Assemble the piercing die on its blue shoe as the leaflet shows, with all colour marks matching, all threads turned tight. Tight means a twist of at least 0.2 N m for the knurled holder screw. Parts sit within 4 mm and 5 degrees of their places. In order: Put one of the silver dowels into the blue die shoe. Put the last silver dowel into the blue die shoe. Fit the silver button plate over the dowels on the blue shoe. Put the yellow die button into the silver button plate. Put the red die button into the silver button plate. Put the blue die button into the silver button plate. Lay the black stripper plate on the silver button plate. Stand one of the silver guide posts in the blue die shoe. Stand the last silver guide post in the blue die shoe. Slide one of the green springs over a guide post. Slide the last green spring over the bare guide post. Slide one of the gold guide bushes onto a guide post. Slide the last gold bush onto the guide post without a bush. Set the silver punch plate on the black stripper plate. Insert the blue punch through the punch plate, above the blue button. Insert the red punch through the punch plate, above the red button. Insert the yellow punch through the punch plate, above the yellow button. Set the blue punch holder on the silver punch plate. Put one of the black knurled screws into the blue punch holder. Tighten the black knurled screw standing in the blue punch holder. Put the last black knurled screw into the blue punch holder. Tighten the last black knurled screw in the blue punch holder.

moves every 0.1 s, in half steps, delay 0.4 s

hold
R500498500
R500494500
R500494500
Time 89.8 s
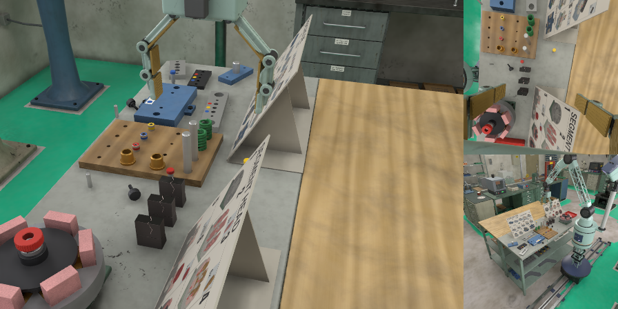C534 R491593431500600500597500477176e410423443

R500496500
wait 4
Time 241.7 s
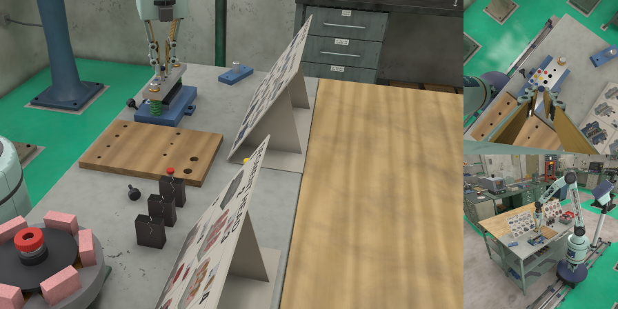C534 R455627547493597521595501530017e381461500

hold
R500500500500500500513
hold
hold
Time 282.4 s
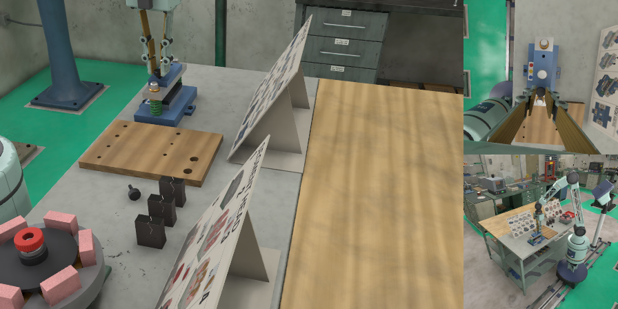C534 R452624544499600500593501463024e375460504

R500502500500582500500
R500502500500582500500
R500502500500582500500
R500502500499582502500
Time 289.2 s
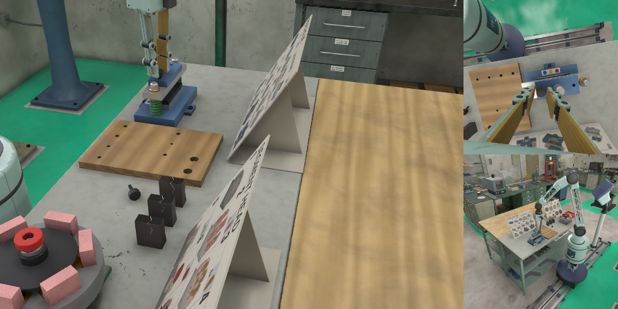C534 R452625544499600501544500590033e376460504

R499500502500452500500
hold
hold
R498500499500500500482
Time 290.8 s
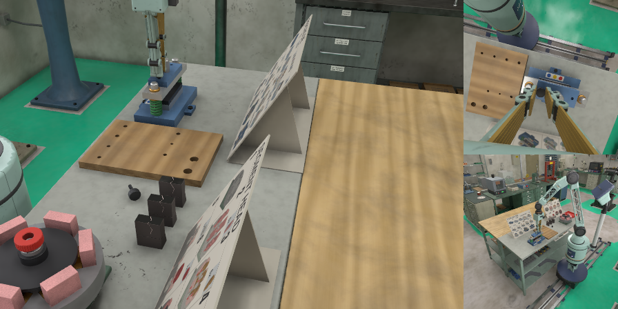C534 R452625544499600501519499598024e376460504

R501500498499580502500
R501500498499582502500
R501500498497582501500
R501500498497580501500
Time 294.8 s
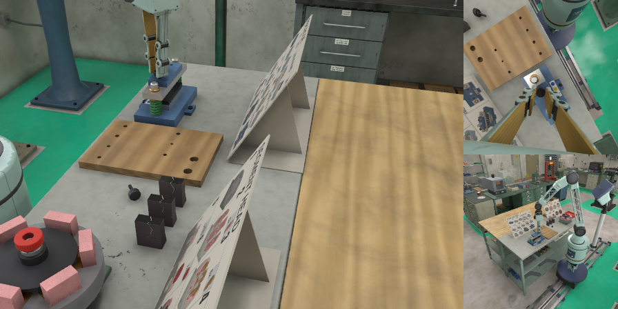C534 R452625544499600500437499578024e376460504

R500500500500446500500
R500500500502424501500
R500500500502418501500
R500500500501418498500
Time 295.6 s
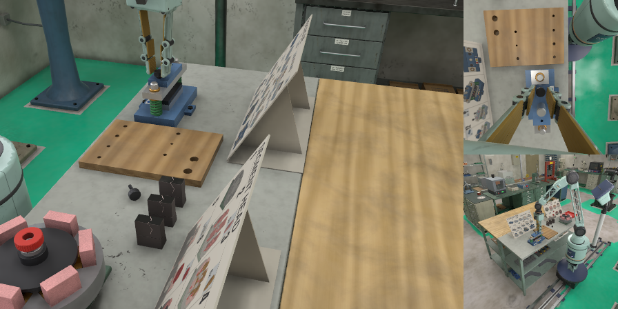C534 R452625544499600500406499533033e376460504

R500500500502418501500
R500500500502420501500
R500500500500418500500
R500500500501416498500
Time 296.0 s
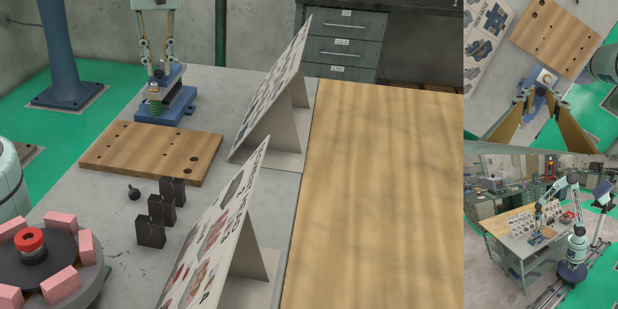C534 R452625544499600500407499464033e376460504

R500500500501418498500
R500500500500420500500
R500500500500418500500
R500500500500418500500
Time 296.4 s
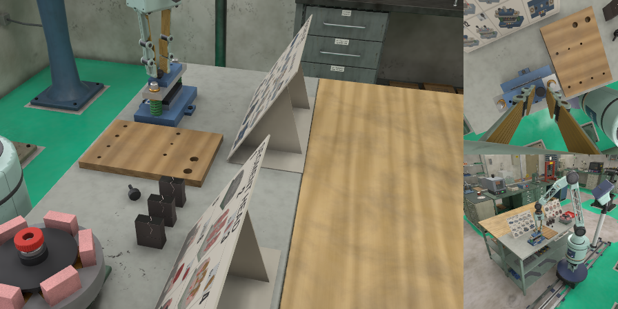C534 R452625544499600500438500422033e376460504

R498500499502418501500
R500500500500418500500
R500500500500418500500
R499500502501418498500
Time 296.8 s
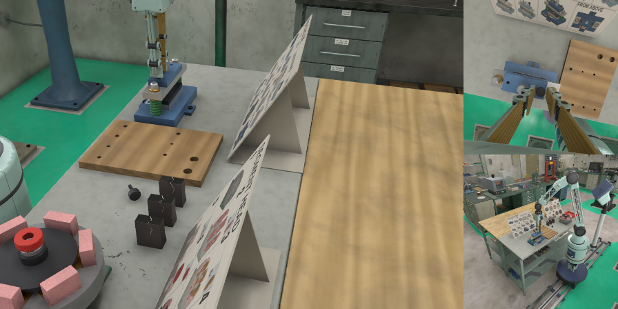C534 R452625544499600500494500400033e376460504

R503500499503418499500
R500500500500418500500
R500500500500416500500
R500500500500418500500
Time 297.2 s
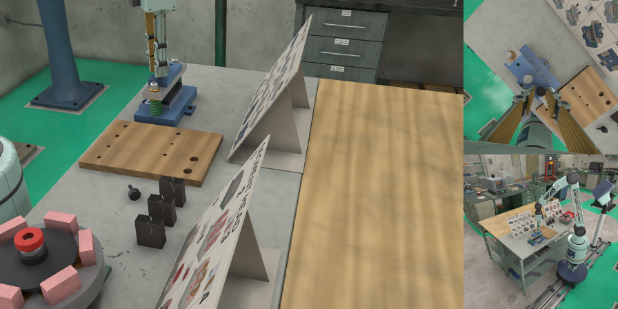C534 R452625544499600500559501419033e376460504

R501500498500420500500
R500500500500418500500
R500500500503416499500
R500500500503418499500
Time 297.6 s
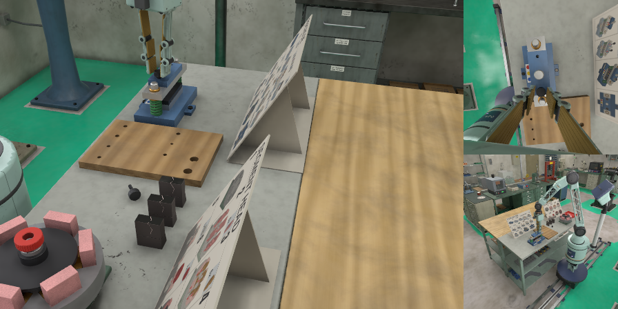C534 R452625544499600500595501468033e376460504

R500500500500418500500
R500500500500418500500
R500500500500418500500
R500500500501418498500
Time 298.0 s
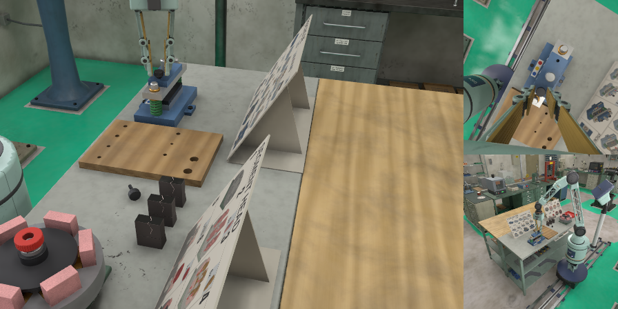C534 R452625544499600501598501521033e376460504

R500500500501418498500
R500500500500418500500
R500500500500418500500
R500500500502418501500
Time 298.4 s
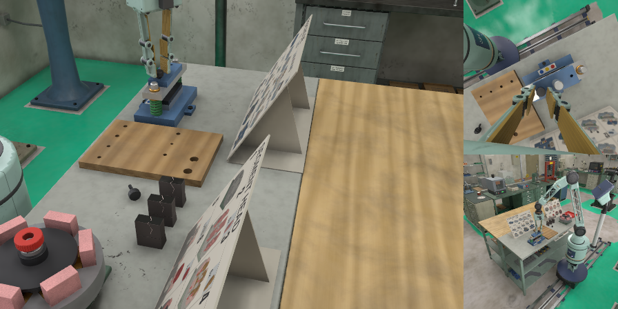C534 R452625544499600500568501574033e376460504

R498500499502418501500
R500500500500430500500
R500500500500460500500
hold
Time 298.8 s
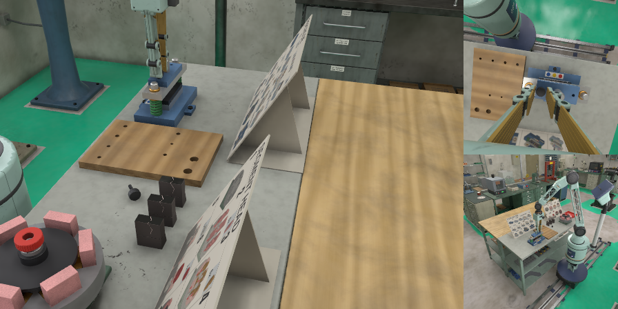C534 R452625544499600500513500599033e376460504

hold
R500500500500502500482
R500500500
hold
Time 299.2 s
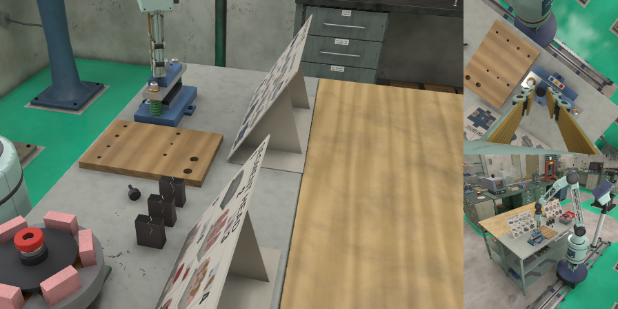C534 R452625544499600500472500596033e376460504

hold
hold
hold
R500500500500512500500
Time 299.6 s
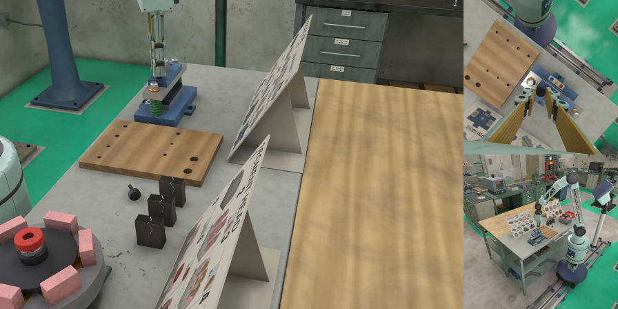C534 R452625544499600500473499596025e376460504

R500500500500544500500
R500500500500570500500
R500500500498580499500
R500500500498580499500
R500500500499580502500
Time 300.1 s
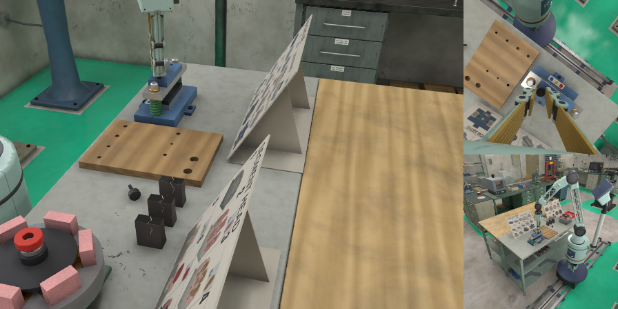C534 R452625544499600500476499597025e376460504

R500500500499582502500
R500500500499582502500
R500500500497580501500
R500500500497580501500
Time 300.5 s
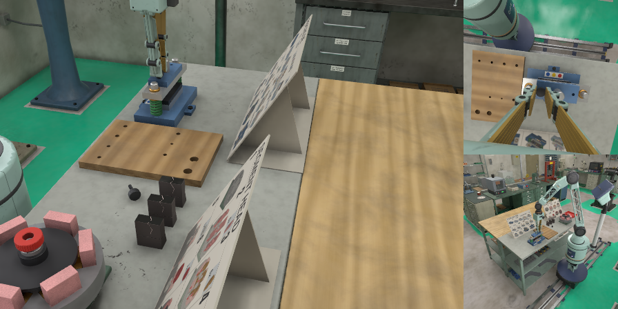C534 R452625544500600501531500595025e375460504

R500500500497580501500
R500500500499580502500
R500500500499582502500
R500500500499582502500
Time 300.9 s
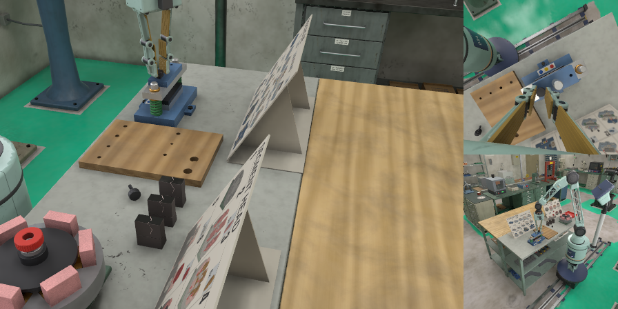C534 R452625544499600501579500561025e376460504

R500500500499580502500
R500500500499580502500
R500500500499582502500
R500498500501582503500
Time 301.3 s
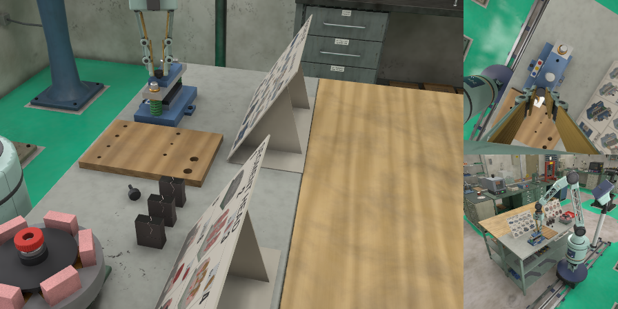C534 R452625544500600500600500505025e375460504

R500498500502580501500
R500498500500580500500
R500498500500582500500
R500498500501582503500
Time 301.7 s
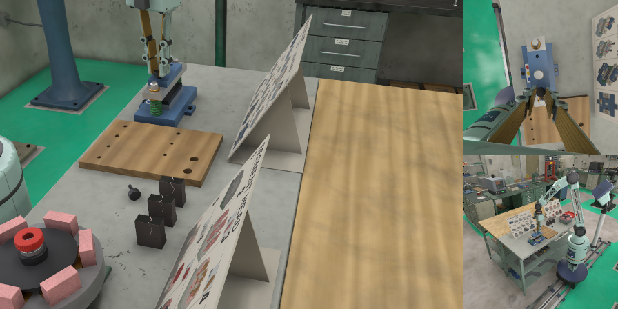C534 R452625544500600500585500447025e376460505

R500498500499580502500
R500498500500580500500
R498498499500580500500
R500498500500580500500
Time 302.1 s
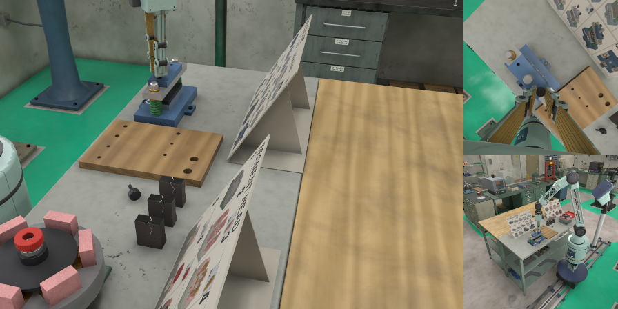C534 R452625544500600500540500408025e376460504

R500498500499580502500
R500498500499582502500
R500498500499582502500
R500498500497580501500
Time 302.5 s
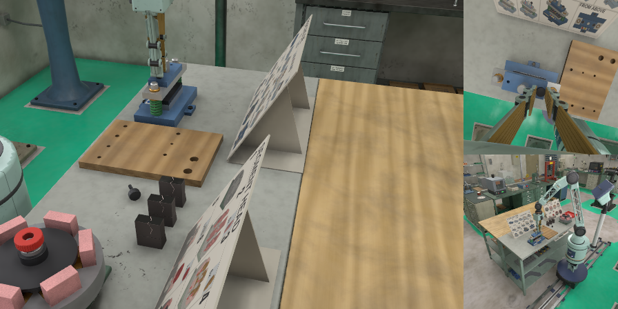C534 R452625544499600500474500403025e376460504

R500498500497580501500
R500498500499580502500
R500498500499582502500
R500498500499582502500
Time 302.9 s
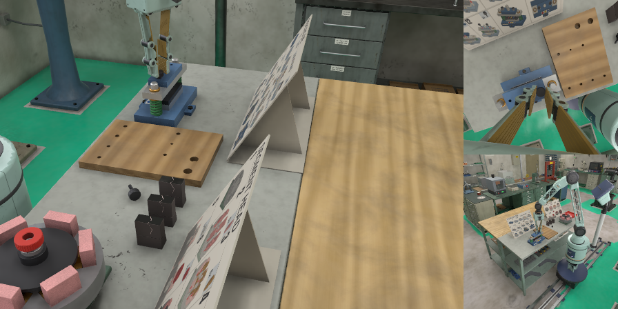C534 R452625544499600501429500430025e376460504

R500498500499580502500
R500498500500580500500
R500498500500582500500
R500498500499580502500
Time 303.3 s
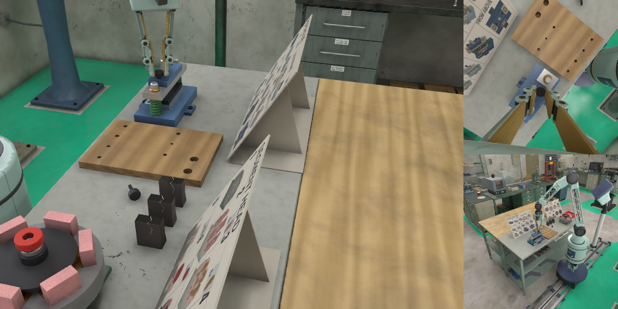C534 R452625544499600500402499483025e376460504

R500498500499580502500
R500498500500568500500
R500498500500538500500
hold
